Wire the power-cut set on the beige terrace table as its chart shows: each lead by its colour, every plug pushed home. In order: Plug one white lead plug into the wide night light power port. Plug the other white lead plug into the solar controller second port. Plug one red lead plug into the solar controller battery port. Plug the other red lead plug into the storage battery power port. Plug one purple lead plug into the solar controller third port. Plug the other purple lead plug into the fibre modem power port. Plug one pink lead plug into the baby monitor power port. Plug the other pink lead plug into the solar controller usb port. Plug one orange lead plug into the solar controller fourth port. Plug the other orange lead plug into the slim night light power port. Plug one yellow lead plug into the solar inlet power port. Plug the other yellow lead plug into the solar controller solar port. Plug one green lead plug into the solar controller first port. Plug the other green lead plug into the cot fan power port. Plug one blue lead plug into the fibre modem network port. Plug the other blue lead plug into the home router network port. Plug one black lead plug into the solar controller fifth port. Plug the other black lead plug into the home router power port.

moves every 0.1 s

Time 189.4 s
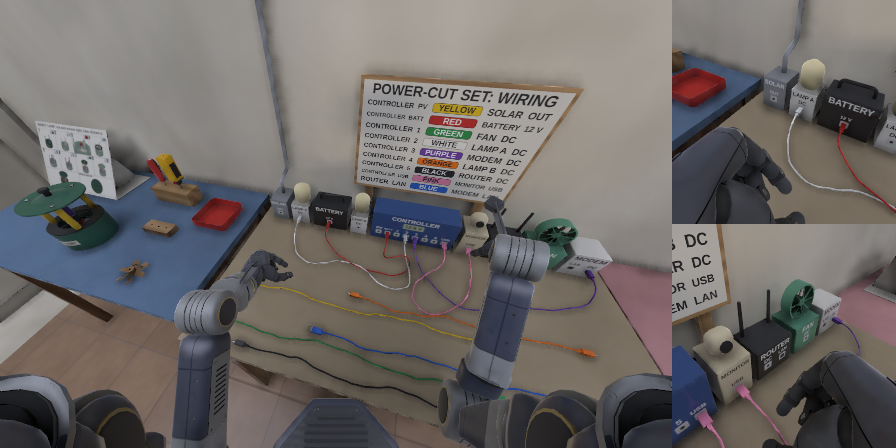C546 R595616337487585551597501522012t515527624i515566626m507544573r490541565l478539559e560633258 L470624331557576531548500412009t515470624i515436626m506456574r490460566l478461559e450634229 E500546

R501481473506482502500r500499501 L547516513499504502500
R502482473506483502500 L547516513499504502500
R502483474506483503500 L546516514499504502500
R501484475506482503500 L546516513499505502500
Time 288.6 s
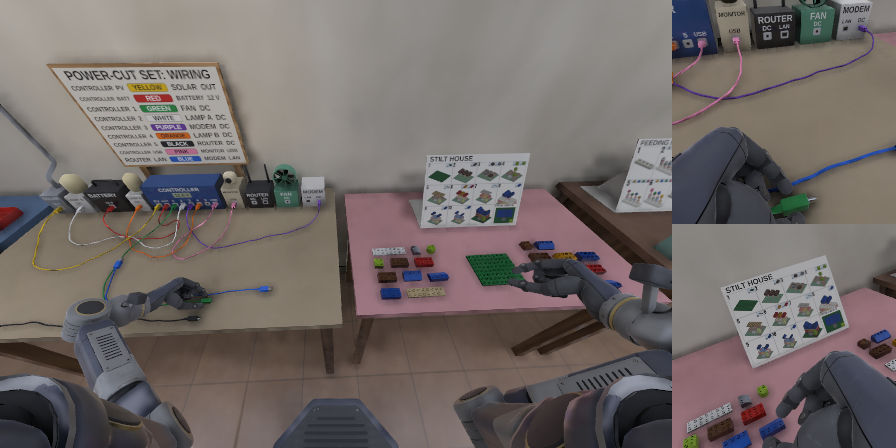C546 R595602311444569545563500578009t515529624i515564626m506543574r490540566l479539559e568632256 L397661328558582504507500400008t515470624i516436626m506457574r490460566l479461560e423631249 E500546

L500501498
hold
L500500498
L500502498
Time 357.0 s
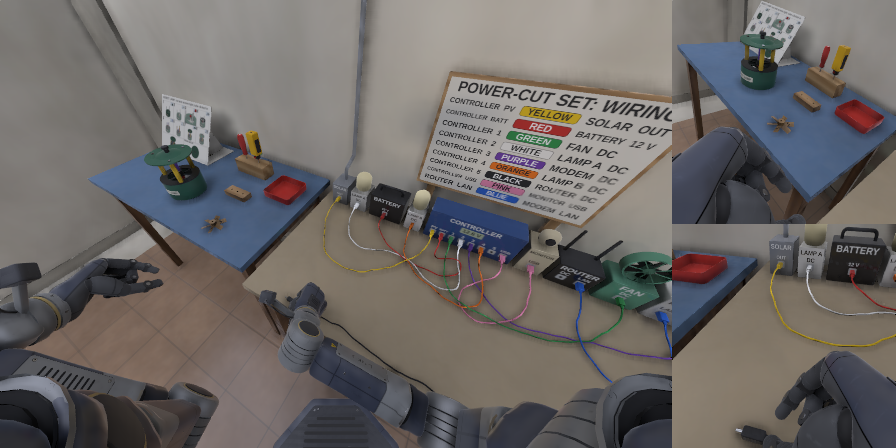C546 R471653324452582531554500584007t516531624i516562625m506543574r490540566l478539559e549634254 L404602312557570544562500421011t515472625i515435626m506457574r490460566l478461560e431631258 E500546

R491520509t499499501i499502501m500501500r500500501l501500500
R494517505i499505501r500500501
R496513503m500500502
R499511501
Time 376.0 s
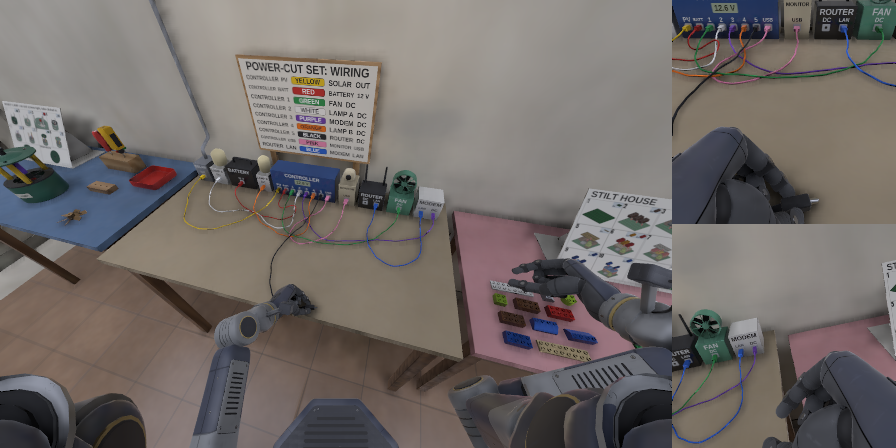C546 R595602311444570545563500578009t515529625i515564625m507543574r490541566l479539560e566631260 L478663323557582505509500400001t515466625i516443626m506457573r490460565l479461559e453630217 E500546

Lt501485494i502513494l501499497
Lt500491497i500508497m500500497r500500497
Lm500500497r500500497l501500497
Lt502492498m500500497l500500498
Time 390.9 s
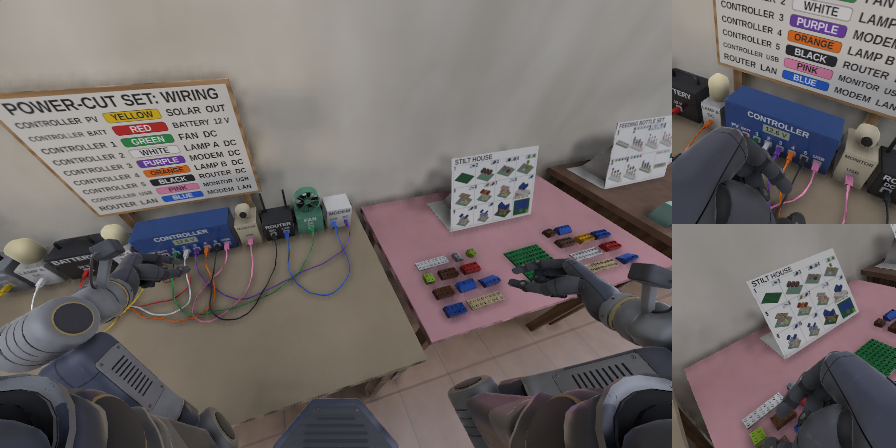C546 R595602311444570545563500578009t515529625i515564625m507543574r490541566l479539560e566631260 L409606321543572554579500438009t515470625i515436625m507457574r490460566l479461560e441634248 E500546

L486489479502516499500
L489492484501513499500
L493494489500510499500
L495495492501507499500
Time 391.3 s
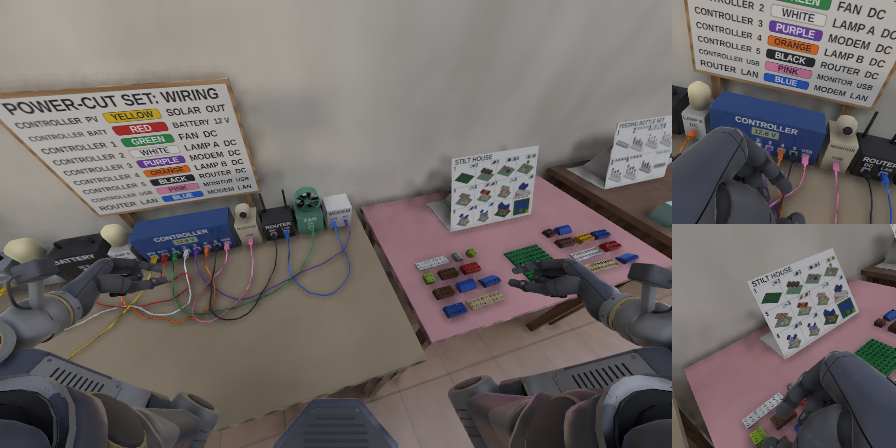C546 R595602311444570545563500578009t515529625i515564625m507543574r490541566l479539560e567631260 L405602313554570546565500424009t515470625i515436625m507457574r490460566l479461560e431632254 E500546

L497498495
L498500498500501499500
L500500499
hold
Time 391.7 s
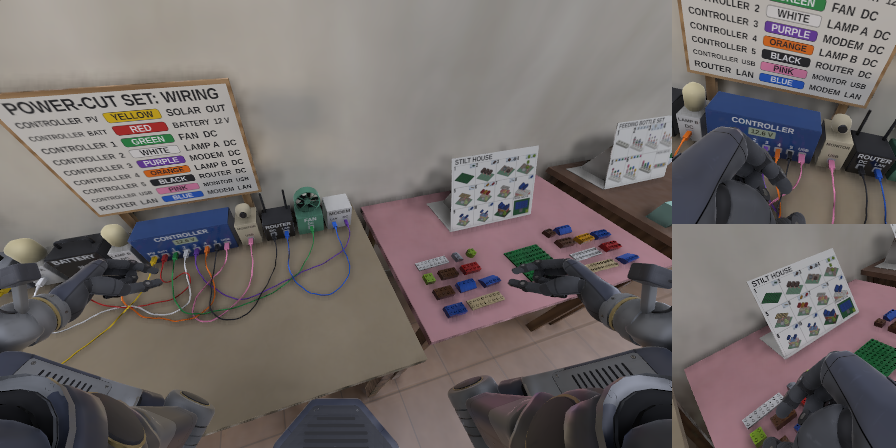C546 R595602311444570545563500578009t515529625i515564625m507543574r490541566l479539560e566631260 L404602312556569545562500422009t515470625i515436625m507457574r490460566l479461560e430632255 E500546

hold
B497505507
B492515520
L498500499500500500500 B486527536
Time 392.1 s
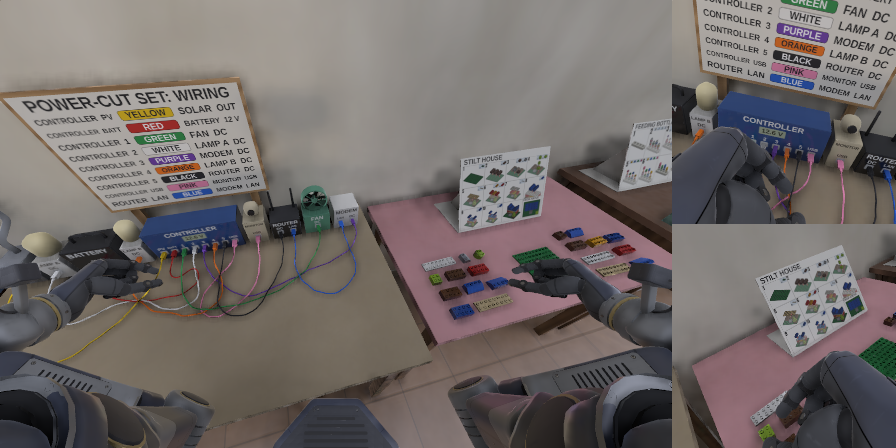C546 R594603311444570545563500578009t515529625i515564625m507543574r490541566l479539560e567631259 L404601312556570544562500422009t515470625i515436625m507457574r490460566l479461560e430632255 E500546

B481536549
B476544560
B472549566
L500500498 B471551570
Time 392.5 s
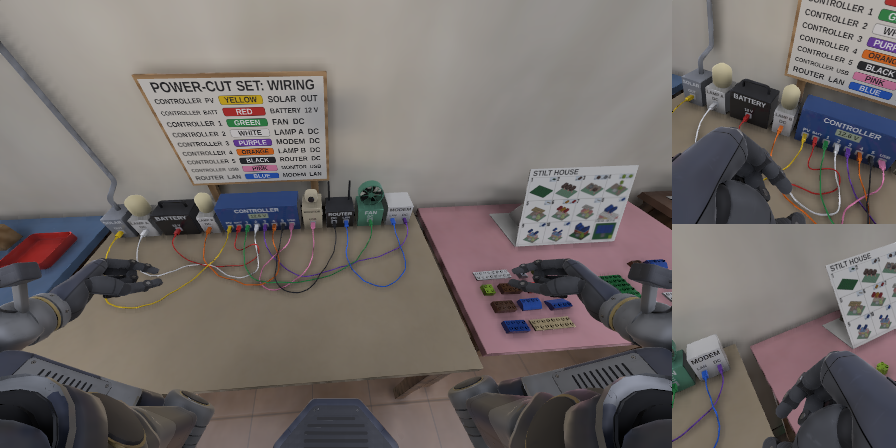C546 R595602311444570545563500578009t515529625i515564625m507543574r490541566l479539560e570631259 L404602312556570544562499422009t515470625i515436625m507457574r490460566l479461560e433632258 E500546

B471549570
B473546566
B476542557
B481534546
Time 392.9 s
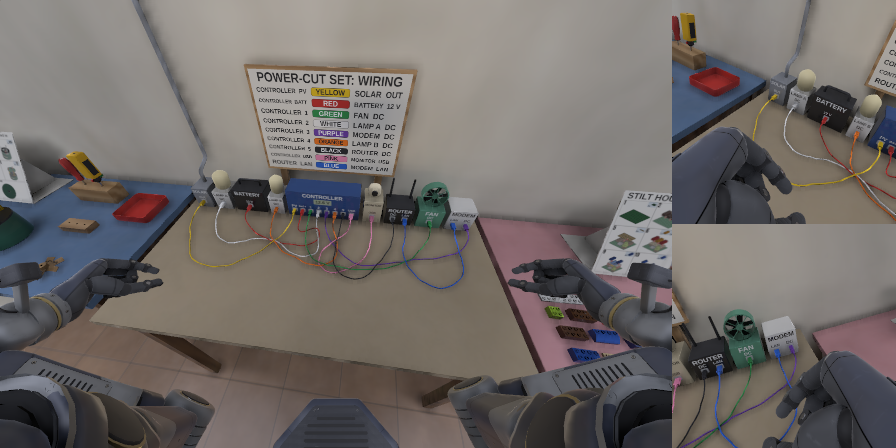C546 R595602311445570545563500578009t515529625i515564625m507543574r490541566l479539560e570631260 L404602312557569544562499422009t515470625i515436625m507457574r490460566l479461560e433632257 E500546

B487524533
B494513519
hold
hold
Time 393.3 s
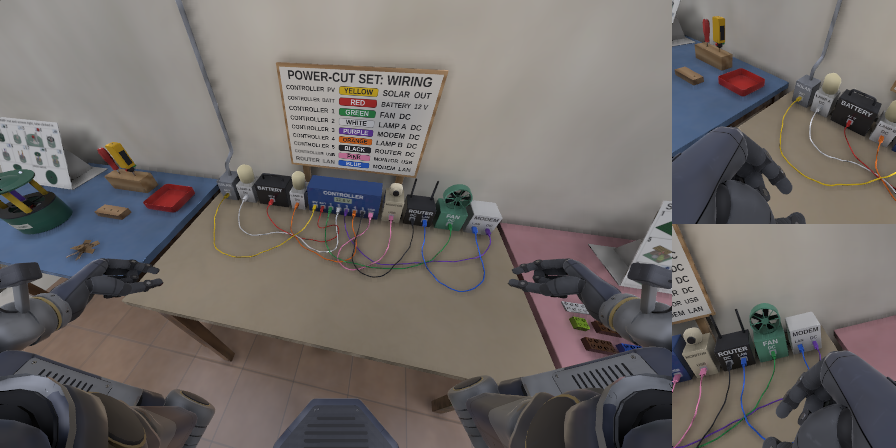C546 R595602311445570545563500578009t515529625i515564625m507543574r490541566l479539560e567631260 L404602312556570544562499422009t515470625i515436625m507457574r490460566l479461560e430632255 E500546

hold
hold
hold
hold
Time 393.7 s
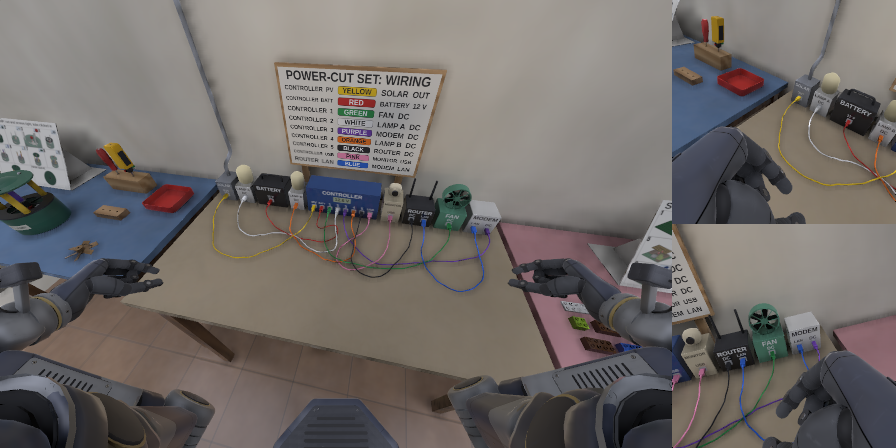C546 R595602311444570545563500578009t515529625i515564625m507543574r490541566l479539560e567631260 L404602312556570544562499422009t515470625i515436625m507457574r490460566l479461560e430632255 E500546

hold
hold
hold
hold
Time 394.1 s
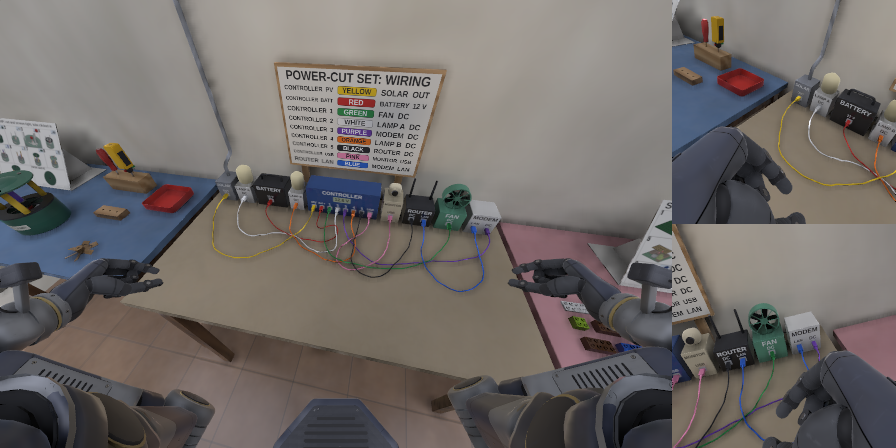C546 R595602311444570545563500578009t515529625i515564625m507543574r490541566l479539560e567631260 L404602312556570544562500422009t515470625i515436625m507457574r490460566l479461560e430632255 E500546

hold
hold
hold
hold
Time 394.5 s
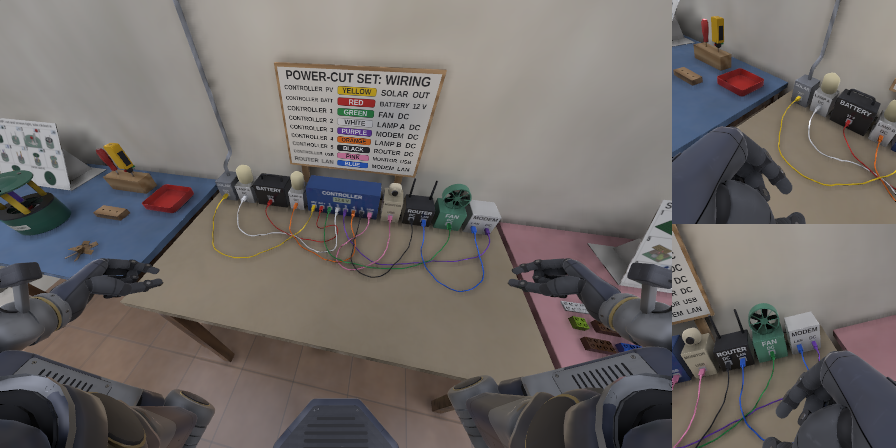C546 R595602311444570545563500578009t515529625i515564625m507543574r490541566l479539560e566631260 L404602312556570544562500422009t515470625i515436625m507457574r490460566l479461560e430632255 E500546

done
